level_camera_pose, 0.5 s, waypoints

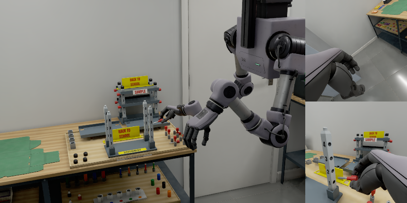R 27 755 1968, -69 72 -3, -37 -32 87, 11, tips 15 35 124, 22 61 125, 5 60 125, -12 42 56, -28 40 51. L 142 553 1189, 0 100 0, 96 0 28, 38, tips 15 -21 124, 23 -73 125, 5 -73 125, -13 -74 122, -34 -74 109. Base. Camera 1738, -1 31 95, 100 4 0
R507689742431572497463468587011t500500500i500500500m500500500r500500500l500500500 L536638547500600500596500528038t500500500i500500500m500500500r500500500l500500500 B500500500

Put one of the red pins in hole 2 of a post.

R502689743424565496472474593000t501515495i499493498m500492497l500499501 Lt500501500
